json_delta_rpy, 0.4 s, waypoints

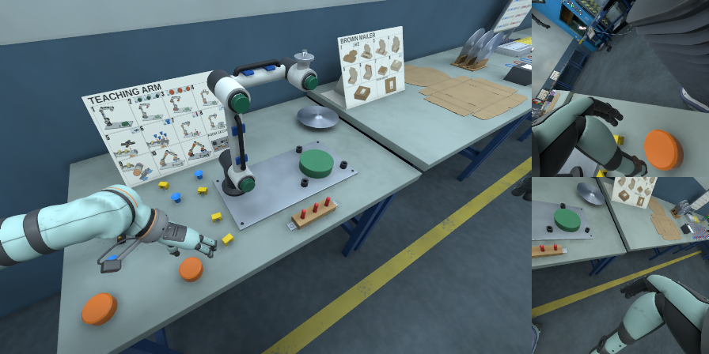R 337 -347 327, -28 19 -94, 78 -53 -34, 81, tips 13 -10 103, 18 89 104, 3 90 105. L 392 167 70, 10 3 -99, -3 100 3, 65, tips 13 0 105, 18 -78 106, 3 -78 106. Base. Head 0 36. Camera 172 0 553, 69 0 -72, 0 -100 0

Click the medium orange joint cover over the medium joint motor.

{"right": {"position": {"x": 0.0, "y": 0.1, "z": 0.0}, "thumb": {"thumb_x": -0.1, "thumb_y": 0.1, "thumb_z": 0.0}, "index": {"index_x": 0.0, "index_y": -0.1, "index_z": 0.0}}, "left": {"position": {"x": -14.6, "y": 19.6, "z": -28.0}, "rotation": {"roll": -1.6, "pitch": 5.0, "yaw": -1.1}, "grip": 0.80, "thumb": {"thumb_x": 0.0, "thumb_y": -0.1, "thumb_z": 0.0}, "index": {"index_x": 0.0, "index_y": -0.2, "index_z": 0.0}, "middle": {"middle_x": 0.0, "middle_y": -0.2, "middle_z": 0.0}}, "base": {"forward": 0.2, "left": 0.1, "turn_left": 0.0}}
